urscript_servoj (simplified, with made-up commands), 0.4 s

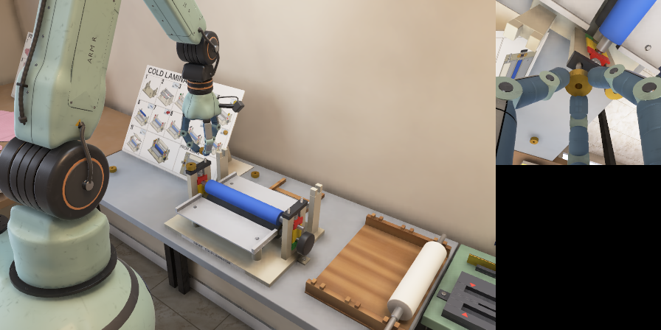R joints -14 13 118 -2 41 -166, 386 99 175, 0 1 -100, -100 -3 0, 19, tips 0 -17 146, 16 9 146, -15 9 146. Torso joints 279. Base. Camera -254 -571 644, 67 55 -49, 63 -77 0
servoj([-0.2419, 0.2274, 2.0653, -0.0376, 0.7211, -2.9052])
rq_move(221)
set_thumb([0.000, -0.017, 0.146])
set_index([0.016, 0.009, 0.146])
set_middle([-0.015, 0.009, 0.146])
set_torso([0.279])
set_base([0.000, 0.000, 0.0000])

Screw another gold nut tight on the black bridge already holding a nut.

servoj([-0.2388, 0.2309, 2.0710, -0.0425, 0.7056, -2.9122])
rq_move(248)
set_thumb([0.000, -0.011, 0.143])
set_index([0.010, 0.005, 0.143])
set_middle([-0.008, 0.004, 0.143])
set_base([0.000, 0.000, -0.0001])
